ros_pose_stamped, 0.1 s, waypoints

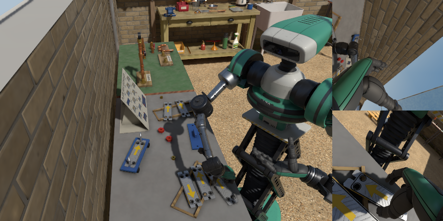R 355 7 44, 2 -9 -100, -98 19 -4, 66, tips 15 7 124, 24 87 125, 7 87 126, -10 40 66, -21 39 60. L 394 210 448, 8 -64 77, -62 57 54, 96, tips 15 12 123, 21 -106 124, 4 -106 125, -13 -107 122, -28 -104 102. Base. Camera 1022 481 1028, -48 -66 -58, -80 60 -2
right_pose: {position: {x: 0.3547, y: 0.0066, z: 0.0442}, orientation: {x: 0.636, y: -0.771, z: 0.042, w: 0.022}}
right_gripper: {position: 0.0657}
right_thumb: {thumb_x: 0.0152, thumb_y: 0.0065, thumb_z: 0.1244}
right_index: {index_x: 0.0238, index_y: 0.0871, index_z: 0.1253}
right_middle: {middle_x: 0.0066, middle_y: 0.0873, middle_z: 0.1255}
right_ring: {ring_x: -0.0097, ring_y: 0.0404, ring_z: 0.0660}
right_little: {little_x: -0.0215, little_y: 0.0389, little_z: 0.0596}
left_pose: {position: {x: 0.3941, y: 0.2097, z: 0.4482}, orientation: {x: 0.334, y: -0.074, z: 0.322, w: 0.883}}
left_gripper: {position: 0.0960}
left_thumb: {thumb_x: 0.0150, thumb_y: 0.0120, thumb_z: 0.1231}
left_index: {index_x: 0.0211, index_y: -0.1057, index_z: 0.1242}
left_middle: {middle_x: 0.0040, middle_y: -0.1062, middle_z: 0.1253}
left_ring: {ring_x: -0.0126, ring_y: -0.1069, ring_z: 0.1215}
left_little: {little_x: -0.0281, little_y: -0.1044, little_z: 0.1022}
base: {forward: 0.0000, left: 0.0000, turn_left: 0.000}

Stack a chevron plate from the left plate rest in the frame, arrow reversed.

right_pose: {position: {x: 0.3542, y: 0.0072, z: 0.0271}, orientation: {x: 0.633, y: -0.773, z: 0.043, w: 0.022}}
right_gripper: {position: 0.0669}
right_thumb: {thumb_x: 0.0154, thumb_y: 0.0060, thumb_z: 0.1244}
right_index: {index_x: 0.0238, index_y: 0.0873, index_z: 0.1253}
right_middle: {middle_x: 0.0066, middle_y: 0.0875, middle_z: 0.1256}
right_ring: {ring_x: -0.0097, ring_y: 0.0405, ring_z: 0.0658}
right_little: {little_x: -0.0213, little_y: 0.0394, little_z: 0.0591}
left_pose: {position: {x: 0.3950, y: 0.2104, z: 0.4483}, orientation: {x: 0.339, y: -0.077, z: 0.321, w: 0.881}}
base: {forward: 0.0001, left: 0.0001, turn_left: 0.000}
